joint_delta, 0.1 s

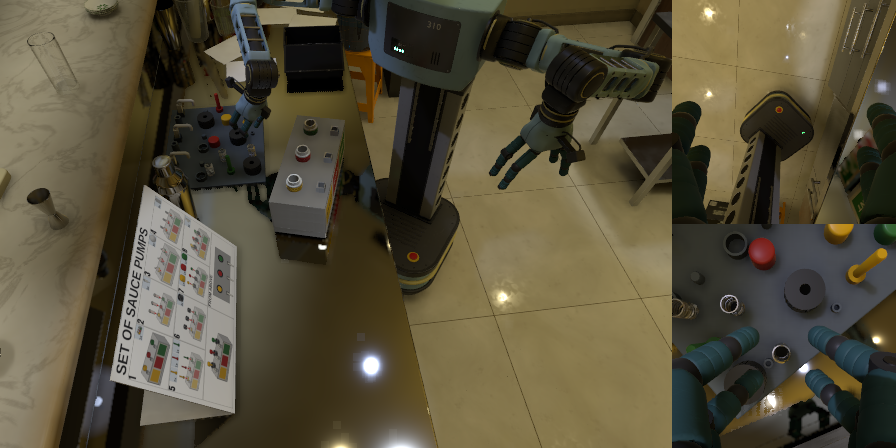R joints 106 65 -118 115 -104 94 50, 421 -365 124, -2 -41 -91, -100 2 1, 33, tips 18 -25 131, 19 25 131, -19 24 131, -19 -24 131. L joints 126 72 -101 99 -75 112 -15, 422 379 338, 0 0 -100, 73 -69 0, 112, tips 19 66 131, 19 -66 131, -19 -66 131, -19 66 131. Torso joints 689. Base. Camera 1162 379 1000, -52 -31 -80, -51 86 0

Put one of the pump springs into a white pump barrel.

R470483457476453448512499i500500500m500500500r500500500 L500501500501500499500500 B500500500
